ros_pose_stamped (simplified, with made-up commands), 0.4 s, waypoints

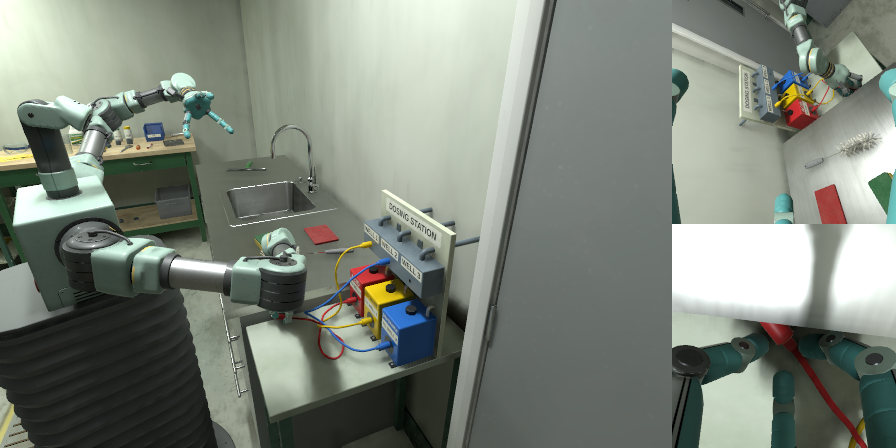R 442 -198 881, 0 5 -100, 79 -61 -4, 27, tips 0 -22 147, 18 11 146, -19 10 146. L 446 197 1391, 2 -93 -38, -89 16 -43, 142, tips 0 82 147, 71 -41 147, -71 -41 147. Base. Camera 51 -1006 1580, 54 73 -42, 80 -60 -2
right_pose: {position: {x: 0.4422, y: -0.1977, z: 0.8812}, orientation: {x: -0.898, y: -0.439, z: -0.009, w: 0.024}}
right_gripper: {position: 0.0272}
right_thumb: {thumb_x: 0.0000, thumb_y: -0.0219, thumb_z: 0.1467}
right_index: {index_x: 0.0184, index_y: 0.0109, index_z: 0.1464}
right_middle: {middle_x: -0.0188, middle_y: 0.0105, middle_z: 0.1463}
left_pose: {position: {x: 0.4457, y: 0.1974, z: 1.3910}, orientation: {x: 0.435, y: -0.706, z: 0.482, w: 0.283}}
left_gripper: {position: 0.1421}
left_thumb: {thumb_x: 0.0000, thumb_y: 0.0820, thumb_z: 0.1466}
left_index: {index_x: 0.0711, index_y: -0.0410, index_z: 0.1465}
left_middle: {middle_x: -0.0711, middle_y: -0.0410, middle_z: 0.1465}
base: {forward: 0.0000, left: 0.0000, turn_left: 0.000}

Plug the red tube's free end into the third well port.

right_pose: {position: {x: 0.4406, y: -0.1965, z: 0.8692}, orientation: {x: -0.898, y: -0.439, z: -0.010, w: 0.024}}
right_gripper: {position: 0.0279}
right_thumb: {thumb_x: 0.0000, thumb_y: -0.0211, thumb_z: 0.1458}
right_index: {index_x: 0.0186, index_y: 0.0113, index_z: 0.1464}
right_middle: {middle_x: -0.0193, middle_y: 0.0105, middle_z: 0.1463}
left_pose: {position: {x: 0.4455, y: 0.1973, z: 1.3918}, orientation: {x: 0.435, y: -0.706, z: 0.482, w: 0.283}}
base: {forward: -0.0002, left: 0.0000, turn_left: 0.000}
